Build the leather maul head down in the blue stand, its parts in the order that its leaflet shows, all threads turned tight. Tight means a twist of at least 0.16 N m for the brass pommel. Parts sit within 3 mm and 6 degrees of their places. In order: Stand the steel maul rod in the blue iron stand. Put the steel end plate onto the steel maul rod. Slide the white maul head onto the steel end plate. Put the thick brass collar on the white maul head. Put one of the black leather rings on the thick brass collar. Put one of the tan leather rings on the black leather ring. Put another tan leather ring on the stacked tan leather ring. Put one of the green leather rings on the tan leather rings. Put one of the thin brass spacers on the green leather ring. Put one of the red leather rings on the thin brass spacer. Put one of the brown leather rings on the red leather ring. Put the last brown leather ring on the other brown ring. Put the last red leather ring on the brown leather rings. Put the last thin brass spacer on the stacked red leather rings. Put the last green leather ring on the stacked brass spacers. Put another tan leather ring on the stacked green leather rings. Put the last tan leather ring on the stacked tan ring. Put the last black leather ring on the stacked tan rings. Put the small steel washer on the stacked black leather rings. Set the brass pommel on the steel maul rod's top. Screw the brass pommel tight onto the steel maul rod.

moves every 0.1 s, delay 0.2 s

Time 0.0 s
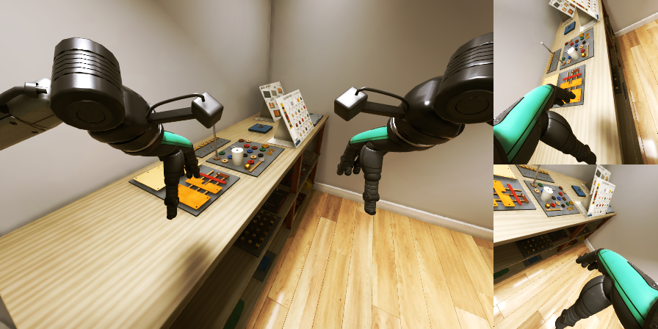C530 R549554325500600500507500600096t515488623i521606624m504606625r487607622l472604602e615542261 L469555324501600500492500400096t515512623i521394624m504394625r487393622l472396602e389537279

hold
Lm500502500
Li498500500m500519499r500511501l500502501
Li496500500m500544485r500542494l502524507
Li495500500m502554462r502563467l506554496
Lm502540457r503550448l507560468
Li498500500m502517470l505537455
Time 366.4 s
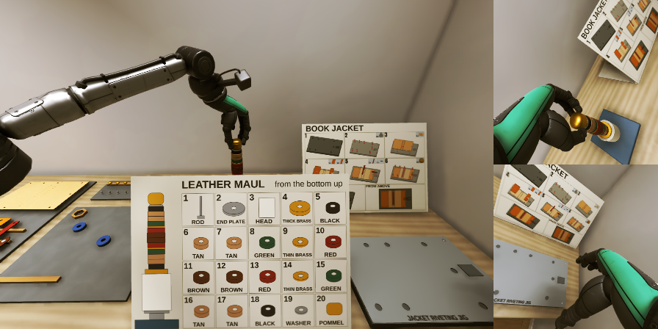C530 R609553299500600500532500595096t515488623i521606624m504606625r487607622l472604602e622534198 L492552374499600500450499413027t515474624i524432625m506432625r490458556l478458551e419522296

L500498501501449500500
L500499500500449500500e546491504
L501499500500449500500
L501499499500451501500
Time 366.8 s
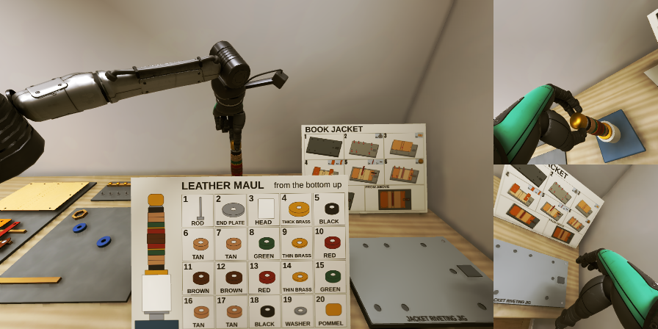C530 R609554299500600500533500595096t515488623i521606624m504606625r487607622l472604602e622534198 L492552374500600500530500405027t515474624i524432625m506432625r490458556l478458551e435514297

L501499498500467501500
hold
hold
hold
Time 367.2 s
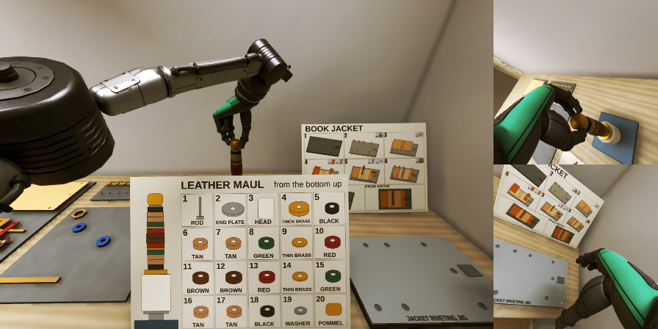C530 R609554299499600500533500595096t515488623i521606624m504606625r487607622l472604602e621534198 L491552374500600501577501436027t515474624i524432625m506432625r490458556l478458551e450515297

hold
L501500500r500500502l500501501
Lt500496500i500504500m500505500r500502510l501503509
hold
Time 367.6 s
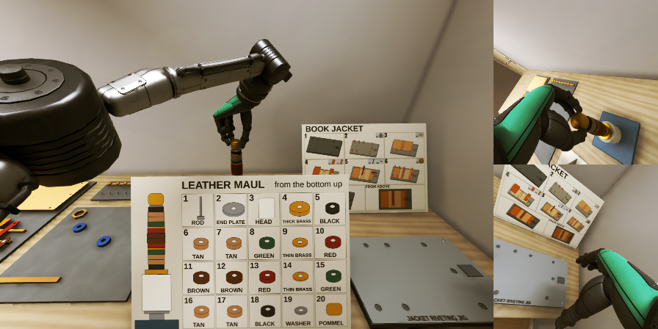C530 R609554299500600500532500595096t515488623i521606624m504606625r487607622l472604602e622534198 L492552374500600501577501436027t515474624i524432625m506432625r490458556l478458551e451515298

Lt500501500i500504500m501500500
Lt500495499i499501500m500502499l500500501
L500500500500501500500t501488497i499504499m500505498r500499498l500499498
Lt501487497r500500497l501500497
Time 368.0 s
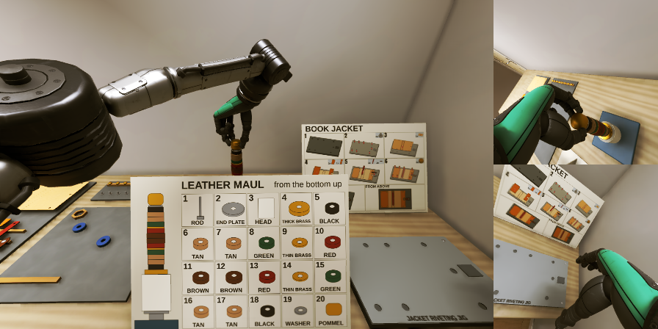C530 R609554299499600500532500595096t515488623i521606624m504606625r487607622l472604602e622534198 L492552374500600500577501436025t515474624i524435626m506434626r490460565l479461560e451515298

L500500500500510500500t501489497r500500497l501499497e487495499
L500500500499529500500t501489497i499506498m500507497r500500497l501499497
L499500500499544500500r500500497
L498500500499549499500t500488497m500507498r500500497l500500498e448501497
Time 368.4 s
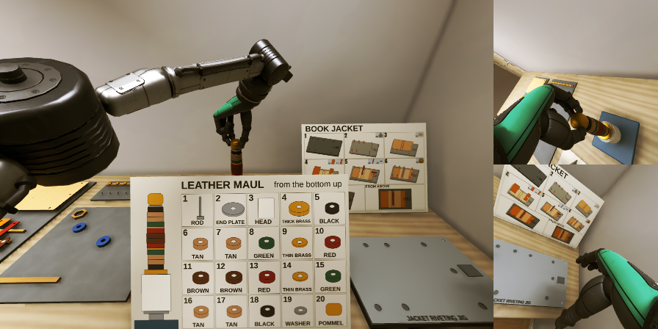C530 R609554299499600500532500595096t515488623i521606624m504606625r487607622l472604602e622534198 L492552374499600500569501427022t516471624i524434626m506434625r490460563l479461556e444514297

L499501500499550499500t500486496i499507498r500499497l500500498
L501501499500551499500t500484496i499508498m500508498l500500498
L501501500500551499500m500508497r500499497l500499498e468515497
L500501500499550499500l500499498
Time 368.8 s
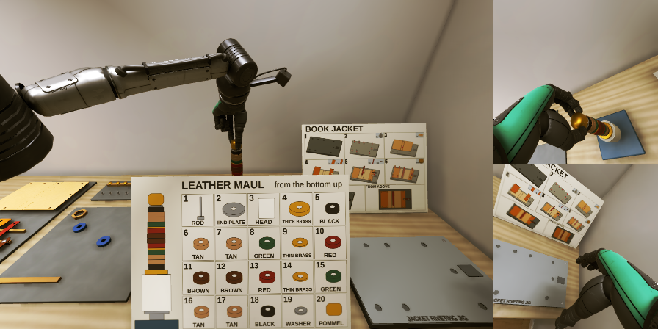C530 R609554299499600500532500595096t515488623i521606624m504606625r487607622l472604602e622534198 L492552374499600499514500401022t516472624i524435625m506434625r490459559l479460554e429515297

L499501501499550500500t500484495r500499498
L499502501499550499500
L500502501499550499500
L500501500500551499500
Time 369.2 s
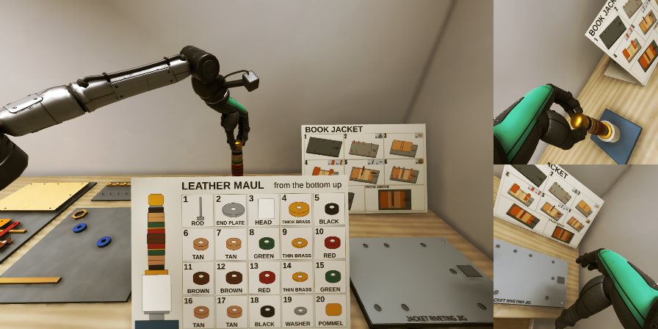C530 R609554299499600500533500595096t515488623i521606624m504606625r487607622l472604602e622534198 L492552374499600500437499423022t516472624i524435625m506435625r490458556l478459551e420525297

L501501499500542499500
L501502499500523500500
hold
hold
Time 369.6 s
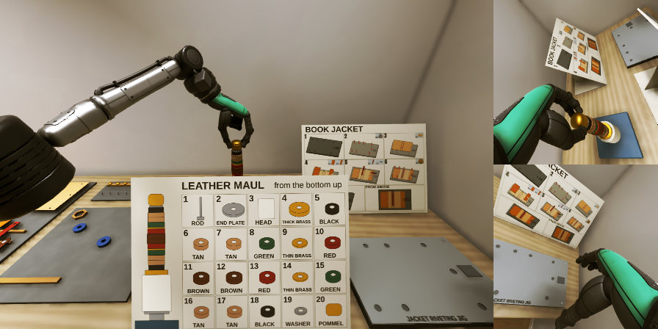C530 R609554299500600500533500595096t515488623i521606624m504606625r487607622l472604602e622534198 L492552374500600500404500472022t516472624i524435625m506435625r490458556l478459551e429528300

hold
hold
hold
Lt500491498i499504499m500504499
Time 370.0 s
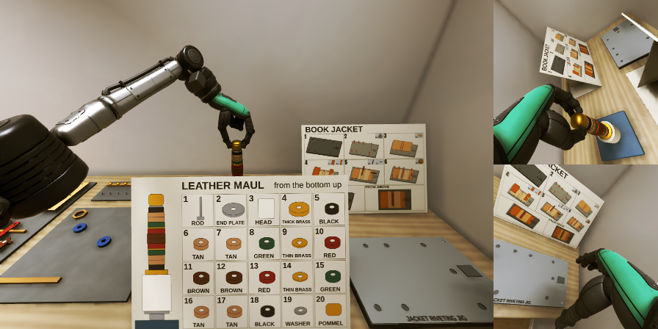C530 R609554299499600500533500595096t515488623i521606624m504606625r487607622l472604602e622534198 L492552374500600500402500478022t516472624i524435625m506435625r490458556l478459551e431528301

L500501500500496500500t500499500i500501500m500501500
L500501501500479501500t500501500i500499500m500499500e478497495
L499501501500462501500t500501500i500498500m500498500
L499501500500452500500t501501500i500497500m500498500
L500499499501450500500e480482489
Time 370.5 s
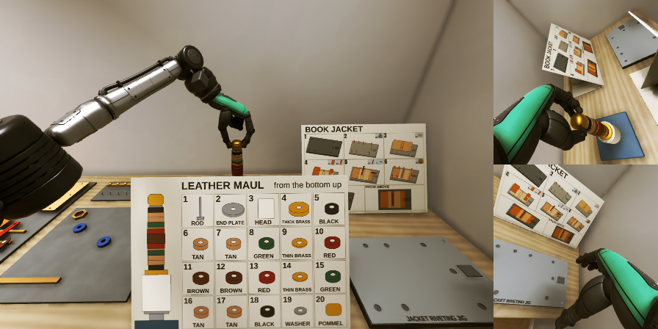C530 R609554299499600500533500595096t515488623i521606624m504606625r487607622l472604602e622534198 L492552374500600500406500466024t515474624i524434625m506434625r490458556l478459551e428528300

L501499499501450500500
L501498500501449500500
L501499500501449500500e518479498
L501499501501449500500
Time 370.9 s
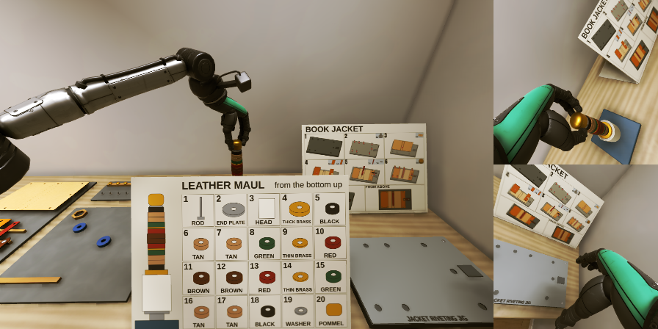C530 R609554299500600500532500595096t515488623i521606624m504606625r487607622l472604602e622534198 L492552374499600500450499413028t516475624i524432625m506432625r490458556l478459551e419522296

L500499501500449500500
L500498500500449500500e547490504
L500499499500449501500
L501498499500451501500
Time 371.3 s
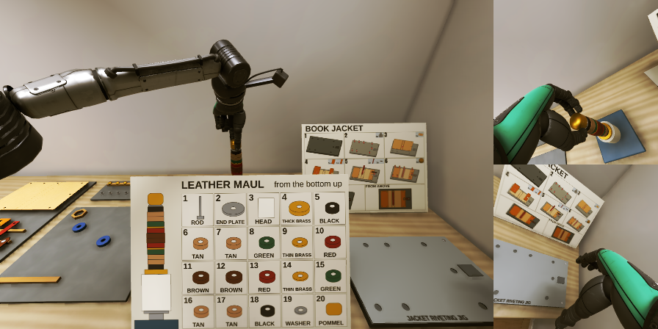C530 R609554299500600500533500595096t515488623i521606624m504606625r487607622l472604602e622534198 L492552374500600500522500402028t516475624i524432625m506432625r490458556l478459551e430514296

L501500498500467501500
hold
Lr500500501
Ll500500501
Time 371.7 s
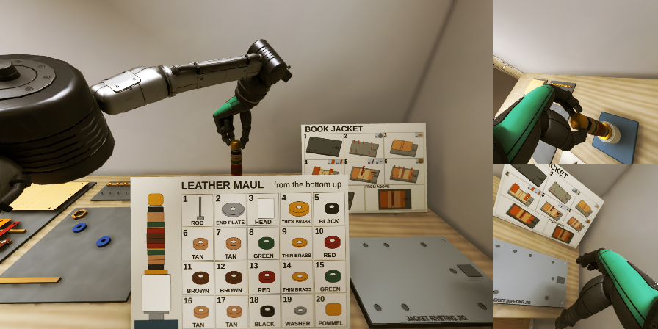C530 R609554299499600500532500595096t515488623i521606624m504606625r487607622l472604602e622534198 L492552374500600501576500435028t516475624i524432625m506432625r490458556l478459551e450515297

hold
Lm500499500r500501502l500501504
L501500500t499495500i500505500m500505500r500502509l501502508
hold
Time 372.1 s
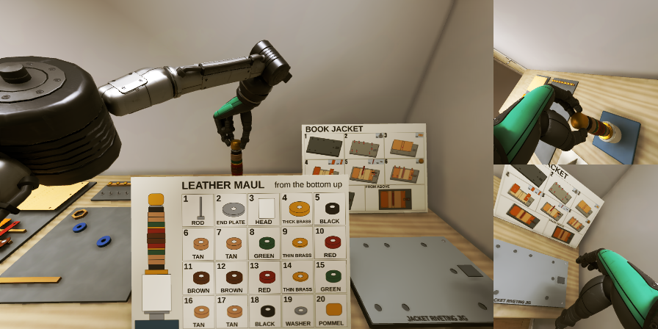C530 R609554299500600500532500595096t515488623i521606624m504606625r487607622l472604602e622534198 L492552374499600500577501436028t516475624i524431625m506432625r490458557l478459552e451515297

Li500505500m500503500
Lt500496499i499501499m500502499
L500500500500501500500t501489497i499504499m500505498r500499498l500500498
Lt501483495i498507498m500508497r500500497
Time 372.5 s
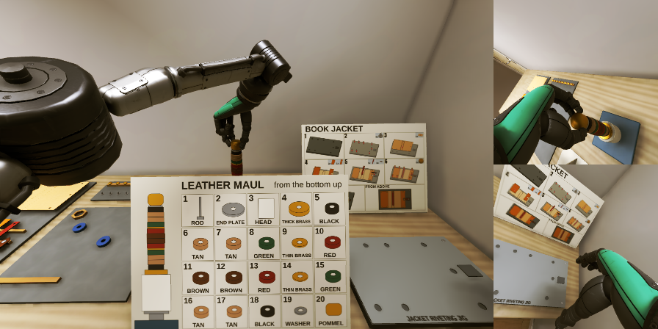C530 R609554299499600500533500595096t515488623i521606624m504606625r487607622l472604602e622534198 L492552374499600500577501436024t515473625i524435626m506434626r490460566l479461560e451515297

L500500500500510499500t501483495i499508498m499509497l501500497
L500500500500529499500t501483495i499510497m499510496r500500497l501499497e464491499
L499500500499544500500r500500497
L498500499499549500500r500500497l500500498
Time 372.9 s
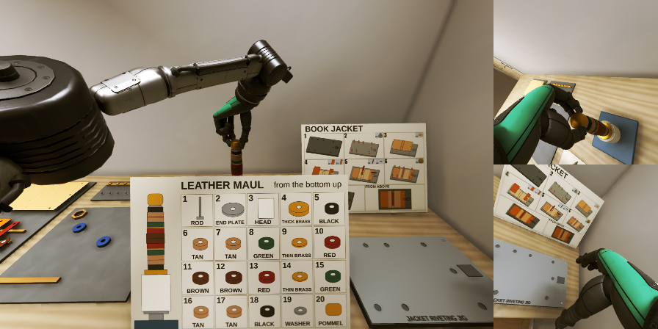C530 R609554299499600500532500595096t515488623i521606624m504606625r487607622l472604602e622534198 L492552374500600500563500422022t516471624i524435625m506435625r491460562l479461557e444513297

L500500500500550499500i498509498r500500497l500500498
L501500500500551499500e458512495
L500501500499551500500m500508497r499499497l500499498
L500501500499551500500
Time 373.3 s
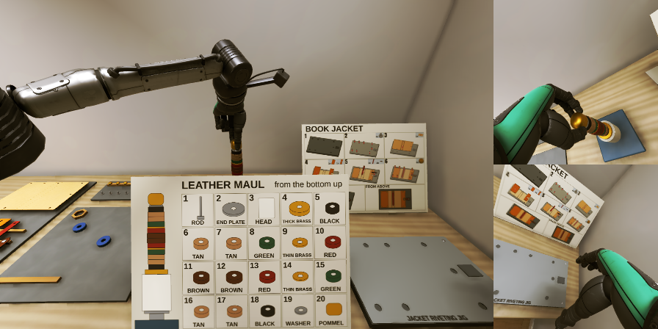C530 R609554299499600500532500595096t515488623i521606624m504606625r487607622l472604602e622534198 L492552374500600500505500400022t516472624i524435625m506435625r491460559l479460554e429515296

L500501500499550499500
L500501501499550499500r500499499l500499498
L499501501500550499500e514515509
L500501500500551499500
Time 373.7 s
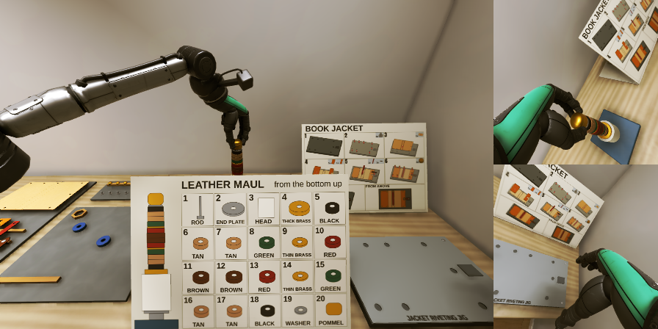C530 R609553299499600500532500595096t515488623i521606624m504606625r487607622l472604602e622534198 L492552374499600500437499423022t516472624i524435626m506435625r490459557l478459552e419522296

L501501499500542500500t500483495r500498499
L501501499500523500500
hold
hold
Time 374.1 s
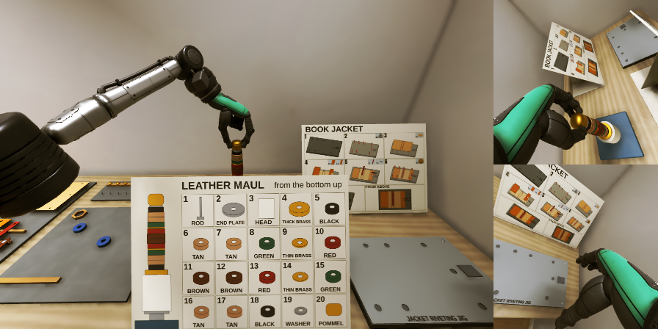C530 R609554299499600500533500595096t515488623i521606624m504606625r487607622l472604602e622534198 L492552374500600500403500477022t516472624i524435626m506435625r490457556l478458551e431528301

hold
L500501500
hold
Lt499490498i499505499m500504499
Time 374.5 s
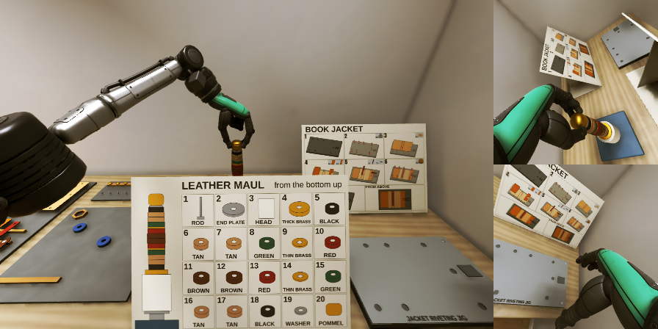C530 R609554299500600500532500595096t515488623i521606624m504606625r487607622l472604602e622534198 L492552374500600500403500478022t516472624i524435626m506435625r490457556l478458551e431528301

Lt500499500i500501500m500501500
L499501501500490500500t500501500i500499500m500499500
L499501501500472501500t500501500i500498500m500498500
L499501501500457501500t500501500i500497500m500498500e465490488
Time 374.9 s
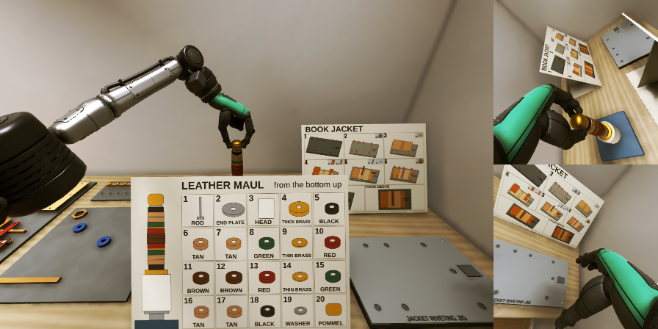C530 R609554299499600500533500595096t515488623i521606624m504606625r487607622l472604602e622534198 L492552374500600500403500476024t516473625i524435626m506434625r490457556l478458551e431528301

L500499499501451500500t501501500m500497500
L500498499501450500500i500498500m500498500
L501499499501450500500i500499500m500499500
L501499500501449500500r500501502l500501501
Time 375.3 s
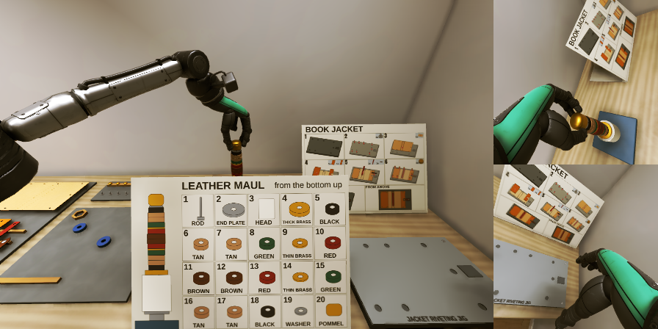C530 R609554299499600500533500595096t515488623i521606624m504606625r487607622l472604602e622534198 L492553374499600500434499425029t516475625i524432626m506431625r490457556l478458551e420524297

L501499501501449500500t499500500r500502506l501502505e524480500
L501499501501449500500r500501504l500501504
L500499500500449500500m501500500r500503504l501502504e541486502
L500498499500449500500r500502504l500501504
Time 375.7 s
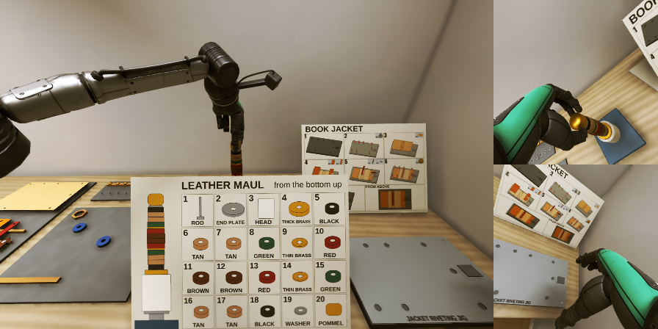C530 R609554299500600500532500595096t515488623i521606624m504606625r487607622l472604602e622534198 L492552374500600500511500401029t515475625i524431626m506431625r490458560l478460555e427514296

L500498499500449501500
L501500499500457501500
L502500499500476500500r500499501l501500501
L500500499500492500500r500499501
